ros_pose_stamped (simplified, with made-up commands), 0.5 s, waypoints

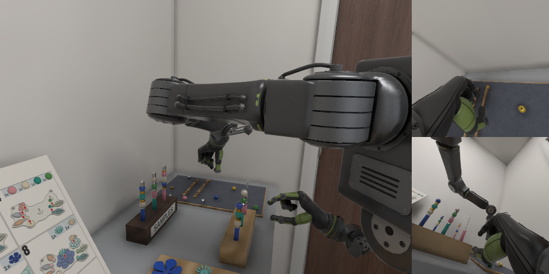R 315 137 60, 41 87 -26, 27 16 95, 15, tips 15 26 125, 15 68 125, 7 43 74, -10 40 66, -22 39 60. L 592 241 79, -1 0 -100, -98 -18 1, 10, tips 17 -29 107, 17 -65 108, 6 -43 74, -10 -40 66, -21 -39 59. Base. Camera -271 478 404, 95 -23 -21, -22 -97 3
right_pose: {position: {x: 0.3155, y: 0.1371, z: 0.0600}, orientation: {x: 0.242, y: 0.756, z: 0.603, w: 0.080}}
right_gripper: {position: 0.0148}
right_thumb: {thumb_x: 0.0146, thumb_y: 0.0258, thumb_z: 0.1247}
right_index: {index_x: 0.0152, index_y: 0.0677, index_z: 0.1255}
right_middle: {middle_x: 0.0066, middle_y: 0.0434, middle_z: 0.0740}
right_ring: {ring_x: -0.0100, ring_y: 0.0398, ring_z: 0.0659}
right_little: {little_x: -0.0215, little_y: 0.0393, little_z: 0.0596}
left_pose: {position: {x: 0.5922, y: 0.2410, z: 0.0786}, orientation: {x: 0.767, y: -0.641, z: -0.002, w: 0.003}}
left_gripper: {position: 0.0103}
left_thumb: {thumb_x: 0.0171, thumb_y: -0.0291, thumb_z: 0.1069}
left_index: {index_x: 0.0174, index_y: -0.0653, index_z: 0.1081}
left_middle: {middle_x: 0.0062, middle_y: -0.0434, middle_z: 0.0740}
left_ring: {ring_x: -0.0098, ring_y: -0.0405, ring_z: 0.0658}
left_little: {little_x: -0.0213, little_y: -0.0391, little_z: 0.0594}
base: {forward: 0.0000, left: 0.0000, turn_left: 0.000}

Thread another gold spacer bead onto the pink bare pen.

right_pose: {position: {x: 0.3158, y: 0.1368, z: 0.0601}, orientation: {x: 0.242, y: 0.756, z: 0.603, w: 0.079}}
right_gripper: {position: 0.0146}
right_thumb: {thumb_x: 0.0147, thumb_y: 0.0257, thumb_z: 0.1247}
right_index: {index_x: 0.0151, index_y: 0.0685, index_z: 0.1260}
right_ring: {ring_x: -0.0100, ring_y: 0.0398, ring_z: 0.0660}
right_little: {little_x: -0.0213, little_y: 0.0393, little_z: 0.0597}
left_pose: {position: {x: 0.6561, y: 0.2395, z: 0.0443}, orientation: {x: 0.903, y: -0.430, z: -0.003, w: 0.000}}
left_gripper: {position: 0.0104}
left_thumb: {thumb_x: 0.0171, thumb_y: -0.0290, thumb_z: 0.1069}
left_index: {index_x: 0.0170, index_y: -0.0654, index_z: 0.1081}
left_middle: {middle_x: 0.0064, middle_y: -0.0435, middle_z: 0.0747}
left_ring: {ring_x: -0.0098, ring_y: -0.0405, ring_z: 0.0659}
left_little: {little_x: -0.0210, little_y: -0.0392, little_z: 0.0595}
